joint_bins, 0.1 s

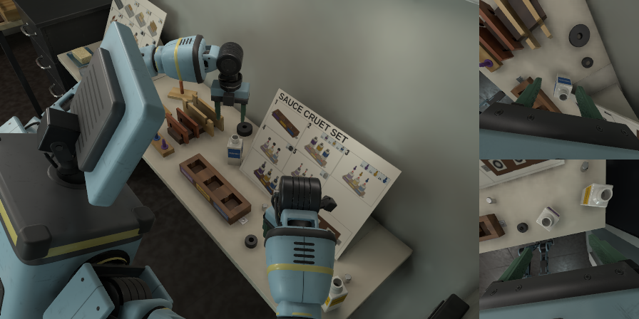R joints 156 69 -101 114 -69 105 -134, 416 -359 174, 0 1 -100, 0 -100 -1, 110. L joints 142 12 -102 58 111 -95 88, 619 98 157, 0 1 -100, 68 -73 0, 66. Torso joints 361. Base. Camera 82 -590 897, 44 52 -73, 77 -63 1

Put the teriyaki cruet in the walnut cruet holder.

128 129 128 128 128 128 128 255 130 128 124 130 131 131 129 154 128 128 128 128
